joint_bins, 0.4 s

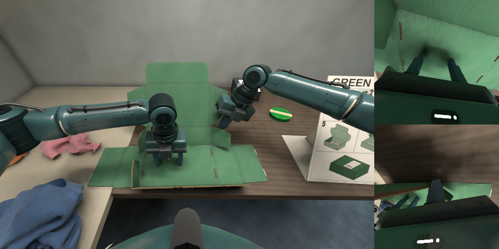R joints 82 38 -83 87 97 -76 46, 517 -117 59, 0 35 -94, 2 -93 -35, 0. L joints 79 26 -88 105 79 -90 81, 409 57 15, 1 0 -100, 3 -100 0, 59. Torso joints 307. Base. Head 0 42. Camera 111 0 442, 74 0 -67, 0 -100 0

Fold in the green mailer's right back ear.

116 138 138 148 137 146 131 0 128 128 128 128 128 128 128 137 128 128 128 128 128 128
